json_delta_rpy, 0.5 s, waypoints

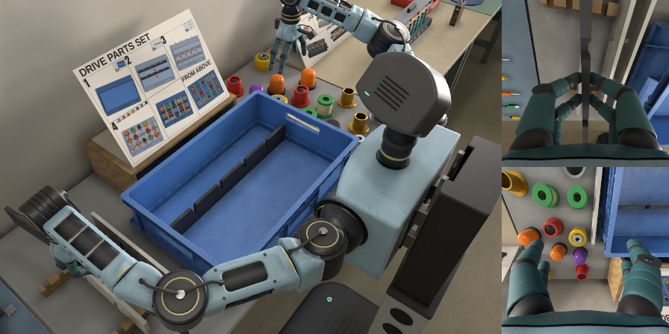R 546 -341 260, 0 0 -100, 0 100 0, 112, tips 19 -66 131, 19 66 131, -19 66 131, -19 -66 131. L 502 502 177, 2 -9 -100, 11 -99 10, 3, tips 19 9 130, 19 -11 131, -19 -10 131, -19 9 130. Base. Camera -100 665 1021, 43 -54 -73, -79 -62 0

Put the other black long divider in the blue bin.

{"right": {"position": {"x": 0.0, "y": -0.3, "z": -0.1}, "rotation": {"roll": 0.1, "pitch": 0.0, "yaw": 0.0}, "thumb": {"thumb_x": 0.0, "thumb_y": 0.1, "thumb_z": 0.0}, "index": {"index_x": 0.0, "index_y": -0.1, "index_z": 0.0}, "middle": {"middle_x": 0.0, "middle_y": -0.1, "middle_z": 0.0}, "ring": {"ring_x": 0.0, "ring_y": 0.1, "ring_z": 0.0}}, "left": {"position": {"x": -50.2, "y": -166.2, "z": 44.1}, "rotation": {"roll": 1.3, "pitch": 0.5, "yaw": 28.3}, "grip": 0.00, "thumb": {"thumb_x": 0.0, "thumb_y": -19.2, "thumb_z": -10.8}, "index": {"index_x": 0.0, "index_y": 30.6, "index_z": -20.0}, "middle": {"middle_x": 0.0, "middle_y": 30.5, "middle_z": -20.0}, "ring": {"ring_x": 0.0, "ring_y": -30.0, "ring_z": -19.0}}, "base": {"forward": 0.2, "left": 0.1, "turn_left": 0.0}}
